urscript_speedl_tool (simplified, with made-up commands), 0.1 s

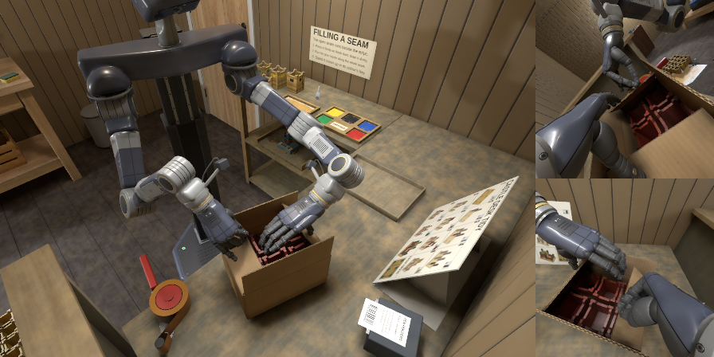R -88 646 493, 40 86 32, 42 14 -90, 0, tips 14 42 123, 19 50 125, 4 49 124, -12 51 122, -28 103 103. L 28 656 476, -18 97 -18, 89 24 39, 96, tips 15 25 115, 21 -119 116, 4 -119 117, -13 -120 114, -28 -116 93. Base. Camera 862, -2 67 74, 100 3 0

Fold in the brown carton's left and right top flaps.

right: speedl(in_tool([0.015, -0.003, 0.030, 0.00, 0.00, 0.00]), a=5)
right: rq_move(255)
right: set_thumb([-0.024, -0.086, 0.044])
right: set_index([0.015, 0.052, 0.018])
right: set_middle([-0.003, 0.022, 0.007])
right: set_ring([0.000, 0.000, 0.000])
right: set_little([0.000, 0.000, 0.000])
left: speedl(in_tool([0.007, 0.001, 0.023, -0.10, 0.00, 0.01]), a=5)
left: rq_move(0)
left: set_thumb([0.000, 0.000, 0.000])
left: set_index([0.000, 0.000, 0.000])
left: set_middle([0.000, 0.000, 0.000])
left: set_ring([0.000, 0.000, 0.000])
left: set_little([0.000, 0.000, 0.000])
set_base([0.000, 0.000, 0.00])
